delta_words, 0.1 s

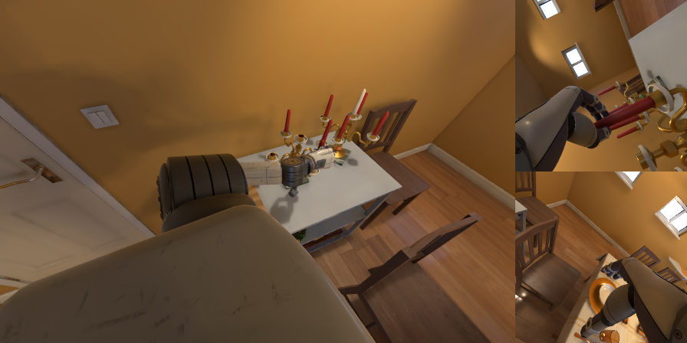R 546 285 -235, 1 100 2, 90 -2 43, 96, tips 15 -12 123, 21 106 124, 4 106 125, -13 107 122, -28 104 102. L 240 496 517, 18 28 94, -98 0 18, 14, tips 15 -32 124, 24 -60 126, 6 -60 125, -10 -42 56, -22 -41 51. Base. Head 66 50. Camera 1601, 0 77 64, 100 0 0

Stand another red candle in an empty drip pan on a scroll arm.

R right 0 L down 3 tipaway 0 close 13t501482494i498510497m499508496r500499501l501500501 B500500500 E500500
